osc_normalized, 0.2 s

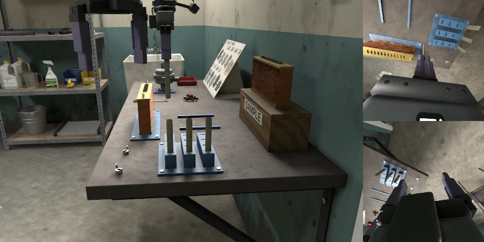R 463 2 315, 0 0 -100, 0 -100 0, 94. L 224 317 279, 0 0 -100, 77 -64 0, 2. Base. Camera 903 -254 374, -69 64 -33, 68 73 -2

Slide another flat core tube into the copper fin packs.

[0.000, 0.000, 0.000, 0.000, 0.000, 0.000, -1.00, -0.283, 0.036, 0.055, 0.000, 0.000, 0.000, 0.91, 0.000, 0.000, 0.000]
